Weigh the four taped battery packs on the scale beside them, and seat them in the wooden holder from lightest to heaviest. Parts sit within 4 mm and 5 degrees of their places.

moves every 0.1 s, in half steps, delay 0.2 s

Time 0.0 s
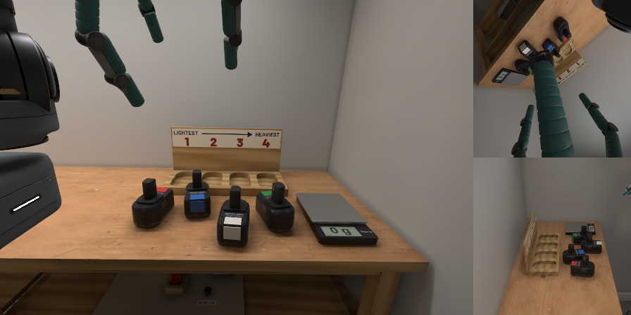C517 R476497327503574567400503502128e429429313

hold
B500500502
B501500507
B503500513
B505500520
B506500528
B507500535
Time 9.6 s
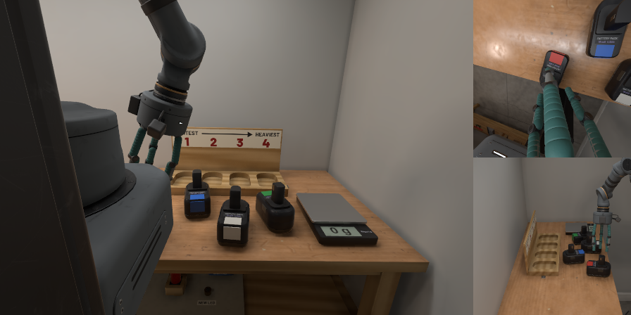C517 R443556364466594504557517581063e444440337

R487538490
R490528498
R496516500
hold
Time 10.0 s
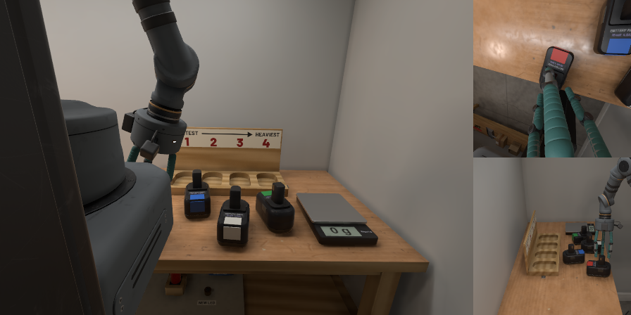C517 R440565362466594504557517581063e446444339

R500498500
R500498500500500500460
R500500500500498500460
R501500502500500500460
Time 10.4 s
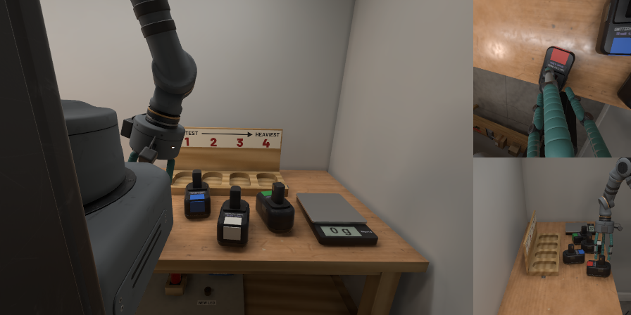C517 R440566362466594504557517581063e446444339

R500500500500500500460
R500500500500500500460
R499500498500500500490
R499500498500500500490
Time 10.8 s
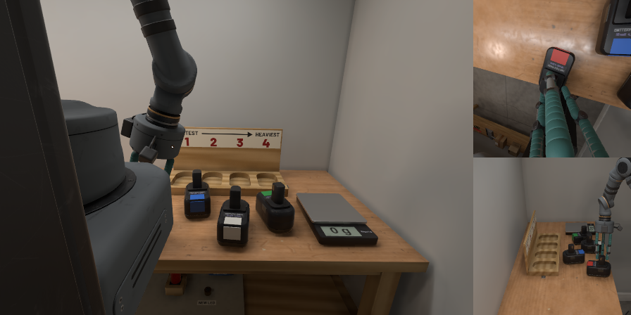C517 R440566362466594504556517581043e447444340

R500500500500500500490
hold
hold
hold
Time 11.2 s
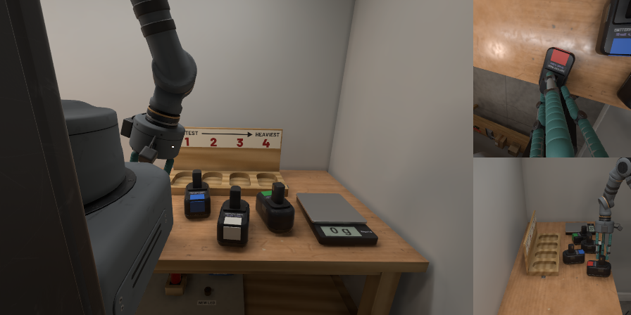C517 R440566362466594504557517581042e446444340

hold
R504474500
R512442503500502500500
R525414507500506500500
R537396510502510499500
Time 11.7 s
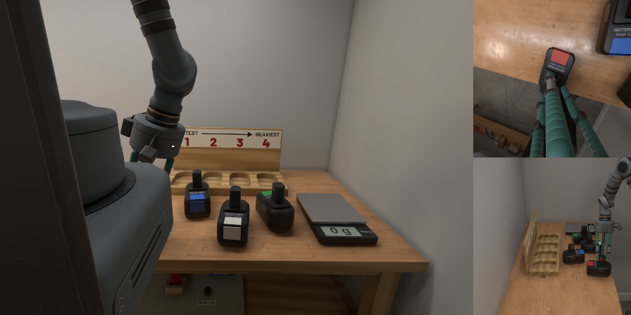C517 R441563362466594503557518581042e444441337

R556402515503516501500
R574418521503524501500
R588436528501532502500
R596446531500536500500
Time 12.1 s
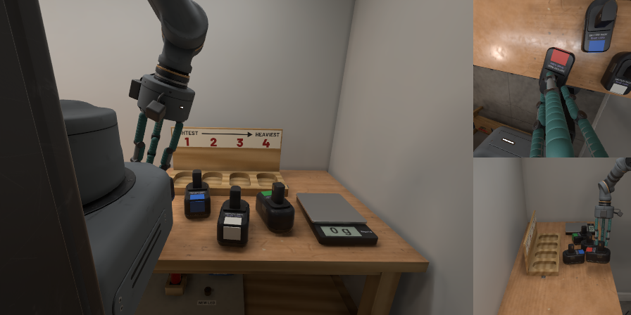C517 R452541365467594507566517573042e441434332

R592456528502538499500
R589464525502540499500
R584476523502540499500
R582488524502538499500
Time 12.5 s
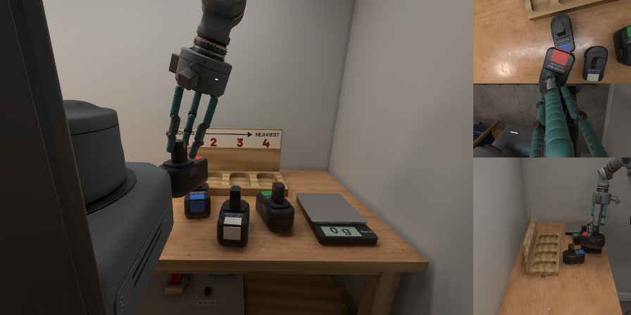C517 R470533371469594515581518556042e448435336

R579496523502538499500
R577498522502540499500
R574496521502540499500e535518505
R574496521502538499500
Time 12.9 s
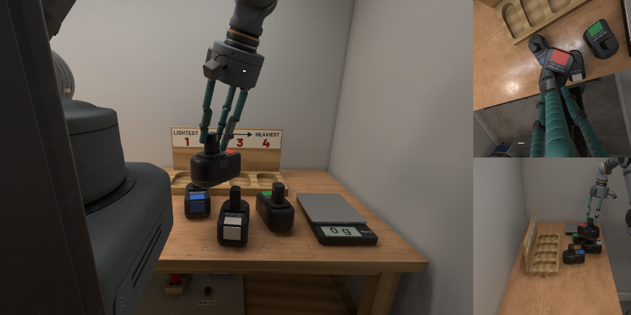C517 R487531376475594522594518530042e458437339

R573496519502538499500
R574496521502538499500
R575496522502540499500
R576496520501540497500
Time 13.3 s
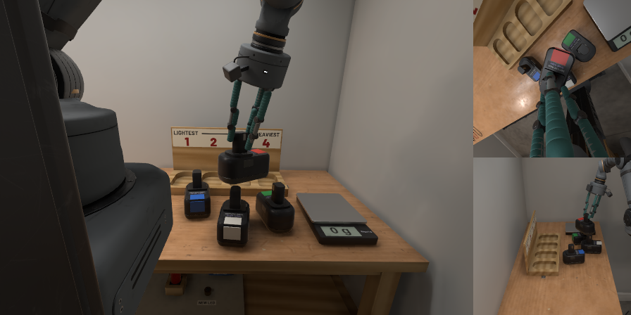C517 R503531380482594529598518502042e466441341

R576498520501538497500
R578496521504538498500
R581496522504538498500
R586498522502540499500
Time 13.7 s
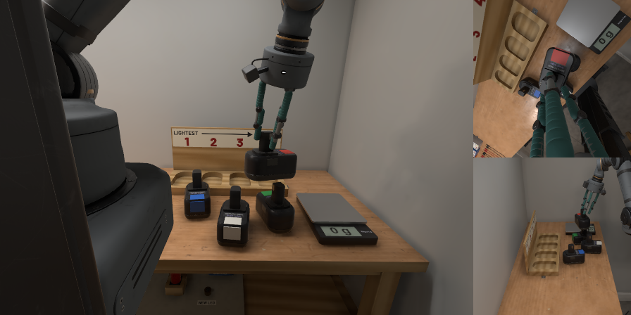C517 R519531385492594532595518473042e474444344

R590500522502540499500
R593508525501538497500
R591532524501532497500
R581558522503528497500
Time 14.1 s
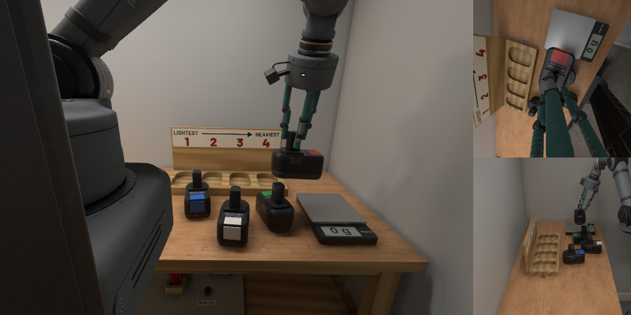C517 R538532390501594533583518447042e485449348

R573576519503522497500
R562578517501518497500
R543564510501512497500e534550514
R525544507501506497500e518536507
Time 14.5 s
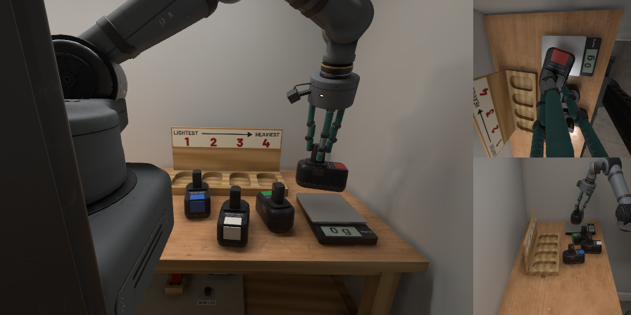C517 R557547395508594532570518431042e497460353

R509518501e506520504
R500502500e501506502
hold
hold
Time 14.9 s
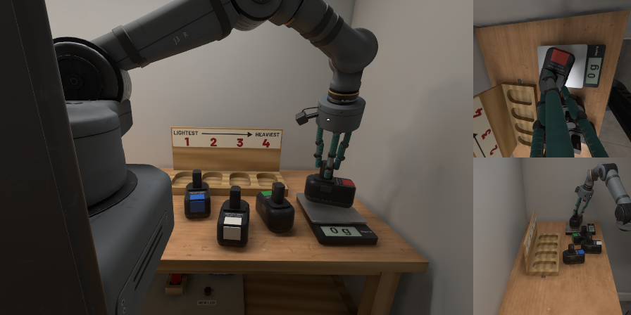C517 R560554396510594532568517429042e500466354

hold
R503504497502502499500
R505510496503502497500
R505514496
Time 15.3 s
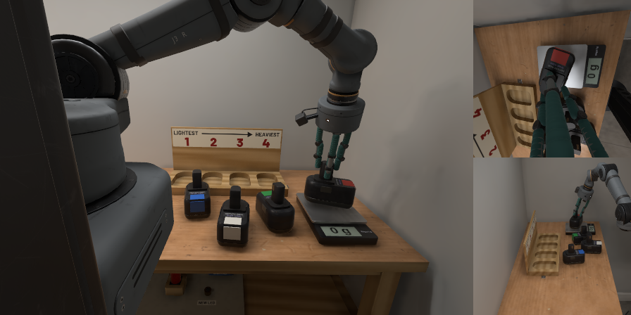C517 R561555396510594533567518428042e500466354

R499510498
R501506497
R499506498500502500521
hold
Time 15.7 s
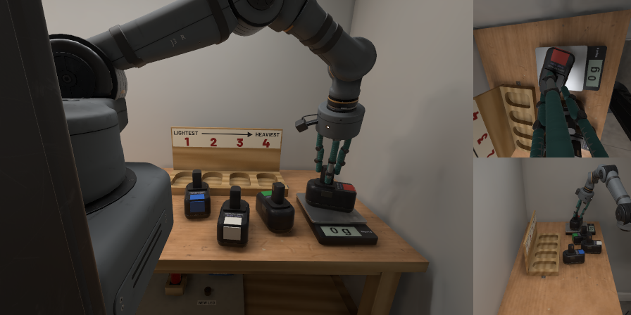C517 R561558396511594533567517428042e501468354

R499504498500500500500
hold
hold
hold
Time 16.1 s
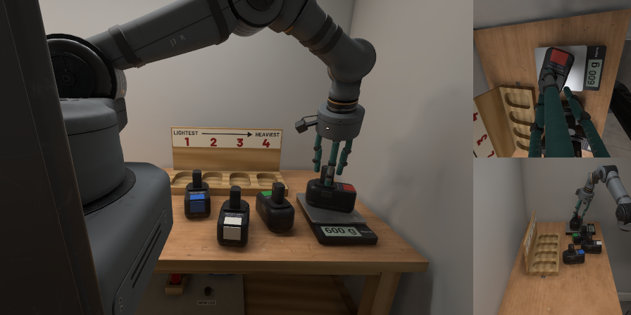C517 R561558396511594533567517428063e501468354

hold
hold
hold
hold
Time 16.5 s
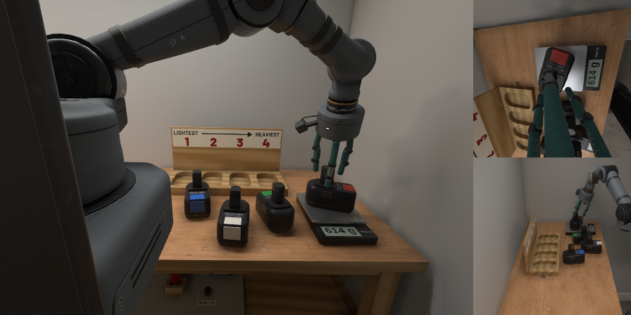C517 R561558396511594533567517428063e501468354

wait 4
R500500500500500500460
R500500500500500500460
R500500500500500500460
R500500500500500500460
R500500500500500500460
R500500500500500500490
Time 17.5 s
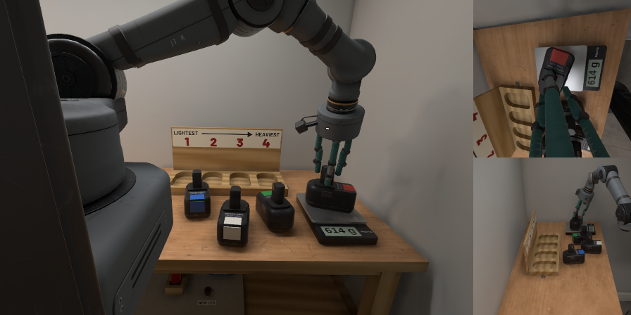C517 R561558396511594533567517428043e501468354

R500500500500500500490
R500500500500500500490
hold
hold
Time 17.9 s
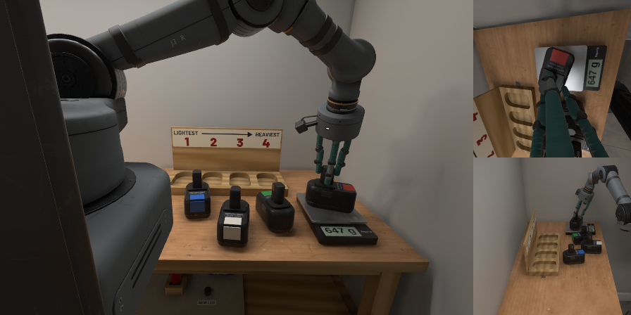C517 R561558396511594533567517428042e501468354

hold
hold
R491474499
R480446500
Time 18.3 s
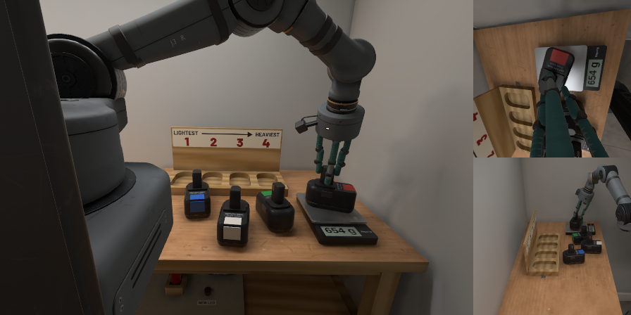C517 R561558396511594533567517428042e501468354

R459420500501502497500
R436408497
R419406498502502499500
R416416497500504500500
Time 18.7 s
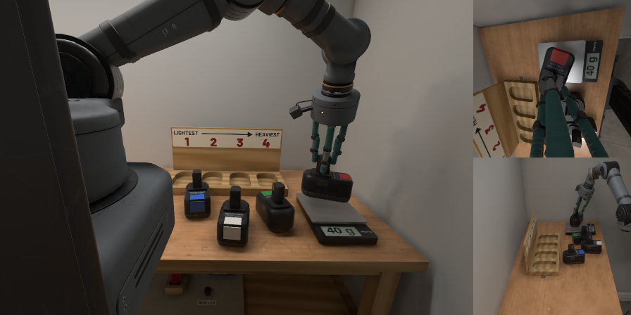C517 R553545396512594533566517427042e491458352

R408442498500506500500
R397464498500506500500
R387482496501506502500
R386490497501506502500
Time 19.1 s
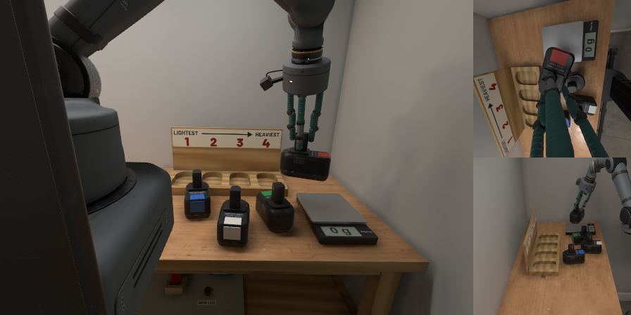C517 R530532395514594532563517424042e472446348

R386494497500506500500
R388494498500506500500
R386496497501506502500
R387496496499508503500
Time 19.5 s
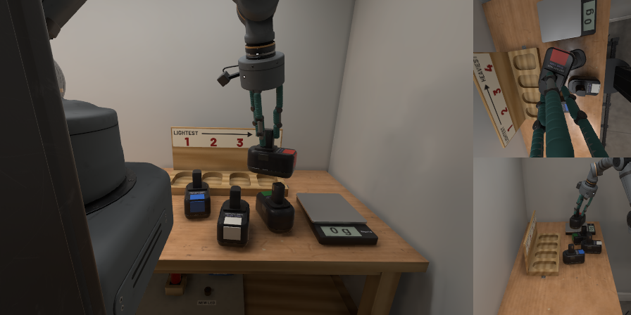C517 R505532394516594532559517421042e452438341

R387496496498508501500
R386496499500508500500
R386496499501508502500
R387496496501508502500
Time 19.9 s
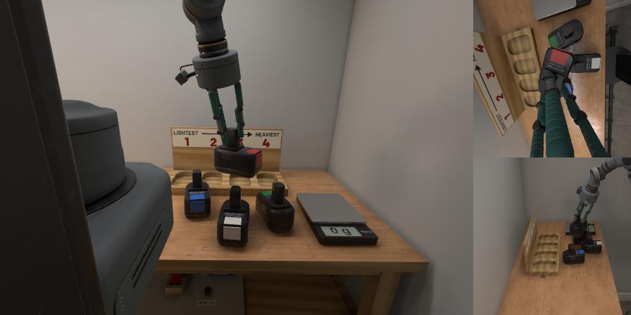C517 R481532393518594530554517417042e436433334

R387498496500506500500
R386498497500506500500
R386498499501506502500
R388502498501506502500
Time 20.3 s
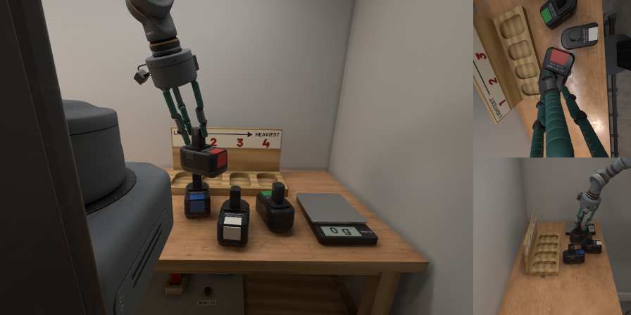C517 R460532393519594529550516415042e423431327

R394520497501506502500e466508486
R403540498503506501500e471516499
R419566498e476522521
R436584499
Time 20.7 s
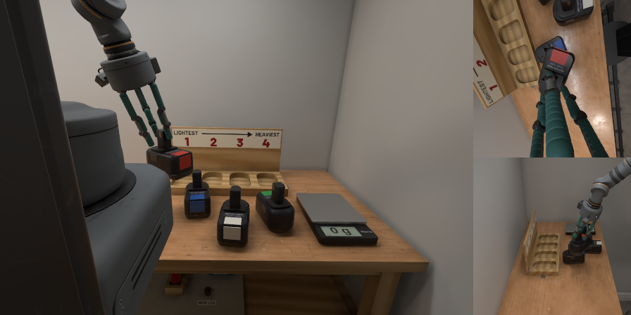C517 R437537392520594529546517413042e416432324

R464598498500502500500
R485598500
R495580498
R499554498
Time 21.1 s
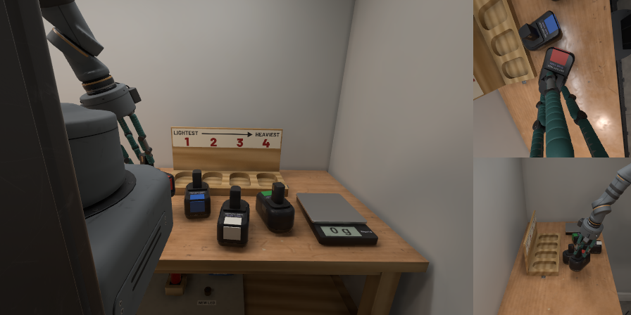C517 R428557392520594529546517413042e413441334

R504530498500502500500
R504518498
R502510499
R502508499502500499521
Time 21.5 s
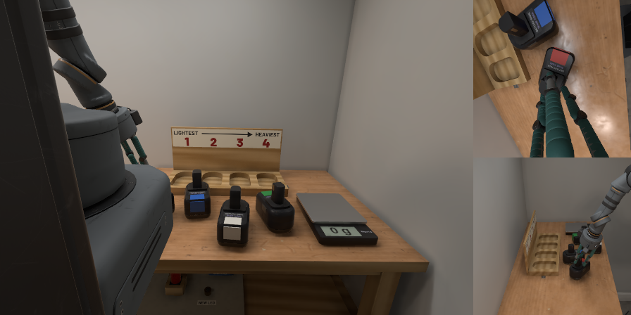C517 R427566392519594528545517412042e414448338

R502504499
R500504500500500500500
R500502500
hold
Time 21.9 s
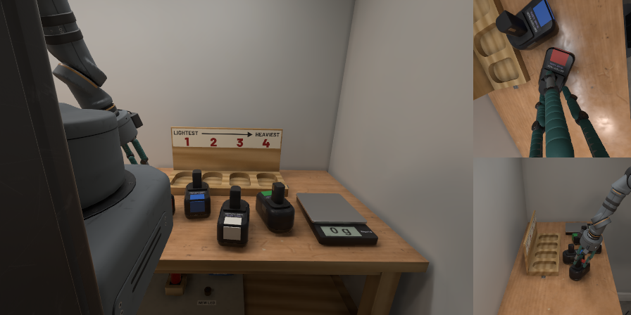C517 R427567392519594529545518413054e414449338

hold
hold
hold
hold
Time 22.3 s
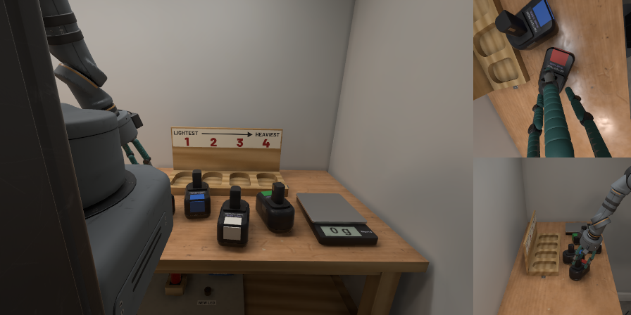C517 R427567392520594529545518413063e414449338

R500474500
R504448498
R527434497500504500500e509442490
R554438494498508501500
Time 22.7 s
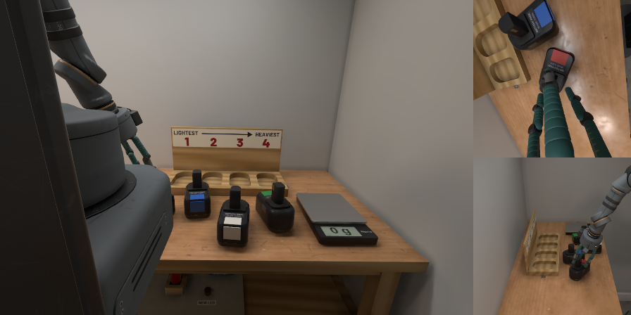C517 R428562392520594529545518413063e414445336

R584458492498514501500
R604482488498520501500
R611492485500524500500
R612492487499526498500
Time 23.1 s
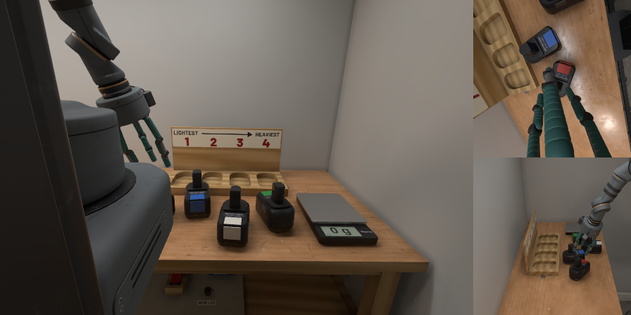C517 R444553390522594527537518409063e420436336

R610490488499528498500
R608490489499528498500
R609490486499530498500
R609490486500530500500
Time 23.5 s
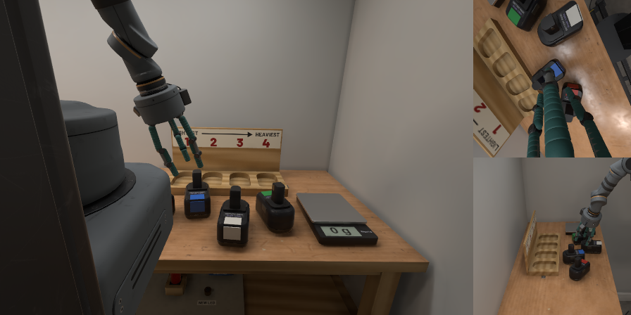C517 R470551387528594521515517403063e430435339

R608490489500530500500
R610492488499528498500
R608494489501526497500
R607498487501524497500
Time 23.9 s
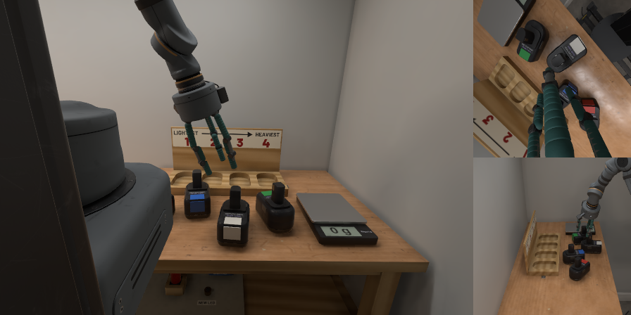C517 R490549385531594515497517402063e442436345

R604506488501520497500
R596514490499516498500
R564524492500510500500
R532530497
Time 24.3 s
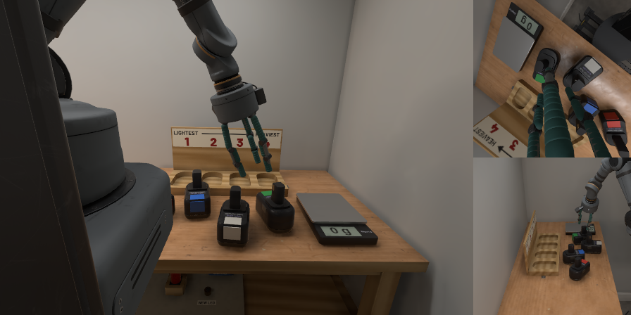C517 R513551383534594510482517403063e456439350

R508520499501502497500
R500506500
R500500500
hold
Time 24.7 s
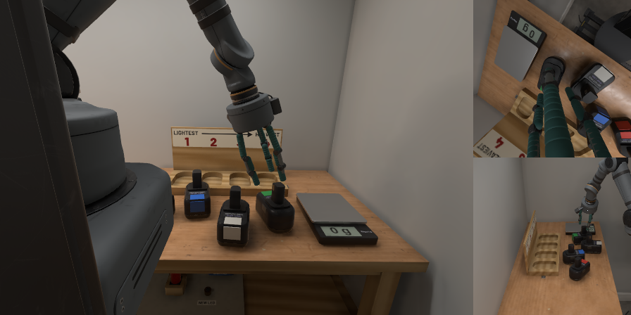C517 R517555383534593510479518404063e460442352

hold
hold
hold
R504514500
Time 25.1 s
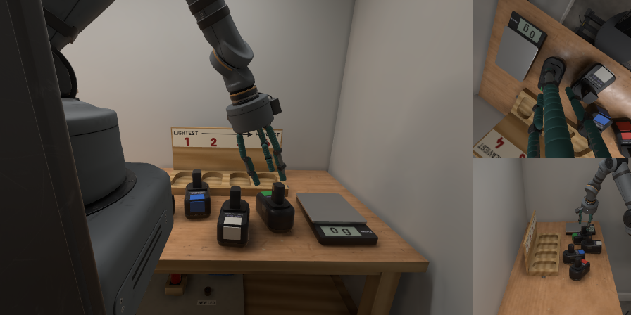C517 R517555383534593510479518404063e460442352

R510530502
R515542504500498500500
R517546504
R514538503
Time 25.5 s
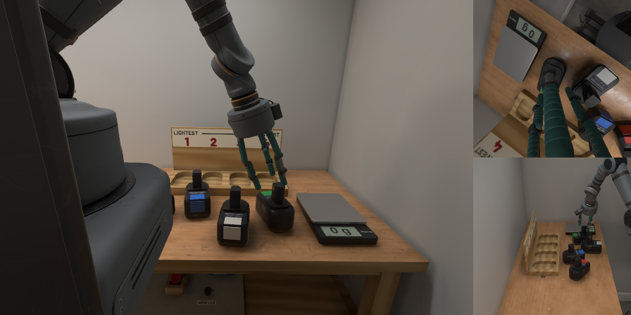C517 R519560383534593510480518404063e463446353

R508526503
R505512502
R500504500
hold
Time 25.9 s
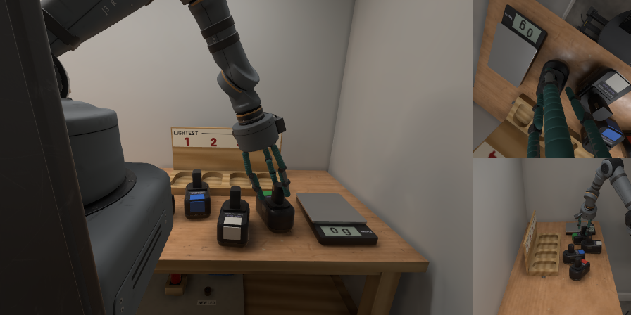C517 R521567384534594510480518404063e467451355

R500500500500500500460
R502500499500500500460
R502500499500500500460
R500500500500500500460
